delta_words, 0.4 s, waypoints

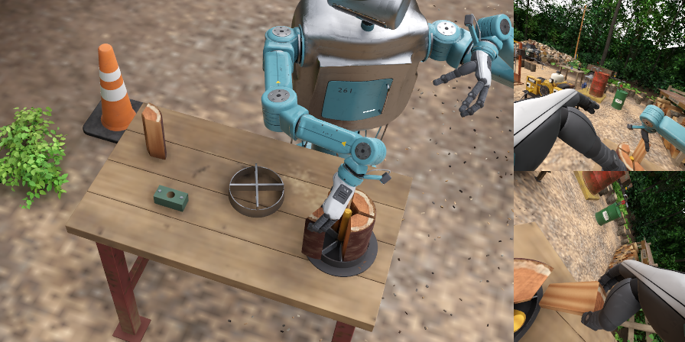R 197 1400 958, -37 90 21, -38 6 -92, 48, tips 16 15 124, 21 78 125, 4 78 125. L 513 1183 1181, -79 49 -37, -37 11 92, 96, tips 15 12 123, 21 -106 124, 4 -106 125. Base. Camera 2391, 2 79 62, 100 -3 0

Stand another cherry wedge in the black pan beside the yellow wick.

R right 47 near 14 cw 7 close 15t501523495i499484497m500492498 L right 0 tipaway 0 B500500500
